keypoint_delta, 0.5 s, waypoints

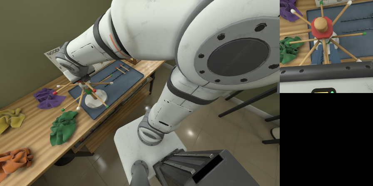R -300 375 341, -39 85 36, 68 0 73, 16. Base. Camera 673, 0 84 55, 100 0 0

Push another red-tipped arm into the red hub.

R496495598577510549599510499 B500500500
